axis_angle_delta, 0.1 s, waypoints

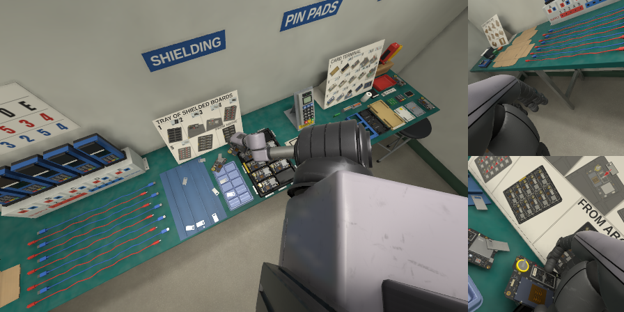R 268 -484 41, 2 0 -100, 88 -48 2, 26, tips 15 18 109, 23 75 110, 5 44 64, -12 42 57, -28 39 52. L 299 359 194, 0 0 -100, -100 0 0, 96, tips 15 12 123, 26 -105 124, 5 -106 125, -16 -106 122, -40 -102 103. Base. Head -76 66. Camera 174 -58 900, 10 -40 -91, -97 -24 0

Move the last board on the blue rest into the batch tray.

right position: -7.5 -7.0 0.0; rotation: 0.00 0.00 -1.00 16.2; gripper: 1.1; thumb: 0.0 0.5 -0.1; index: 0.0 -0.4 -0.1; middle: 0.0 0.0 0.0; ring: 0.0 -0.1 0.1; little: 0.0 -0.1 0.1
left position: 0.0 0.0 0.0; rotation: 0.95 -0.28 0.12 0.1
base: 0.0 0.0 0.0
head: 0.8 0.0
